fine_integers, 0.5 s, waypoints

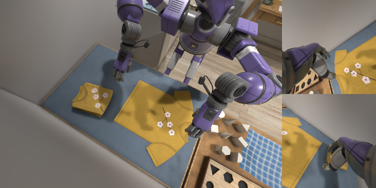R 551 -257 196, -1 0 -100, 100 0 -1, 49, tips 16 20 124, 21 82 126, 4 85 125, -12 88 122. L 633 138 234, 0 0 -100, -100 0 0, 62, tips 15 -10 125, 21 -86 126, 4 -87 125, -12 -87 122. Base. Camera 844 -18 785, -37 -17 -92, -49 87 3
55142,-25674,19573,-22161,-22198,102,4873,1572,2009,12412,2093,8221,12556,409,8543,12537,-1241,8773,12168,63317,13816,23405,22190,-22211,-36,6166,1476,-956,12473,2091,-8589,12569,415,-8656,12531,-1236,-8736,12160,0,0,0

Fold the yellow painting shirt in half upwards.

67944,-20412,10464,-22215,-22211,0,6442,1539,708,12460,2095,8690,12537,406,8582,12534,-1245,8754,12168,68928,17438,10182,22214,-22209,-8,6486,1530,-638,12469,2091,-8674,12565,411,-8585,12528,-1240,-8716,12160,-1,2,0
